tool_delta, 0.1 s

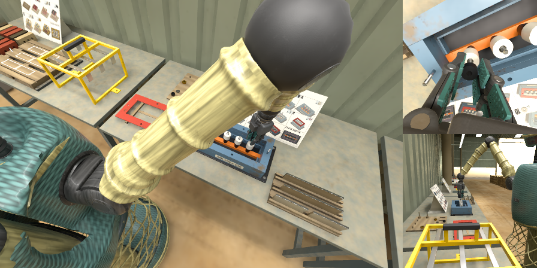R 284 715 482, 0 100 0, -40 0 91, 23. Base. Camera 863, 4 82 57, 100 -5 0

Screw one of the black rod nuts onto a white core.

R500500511500500500477 B500500500
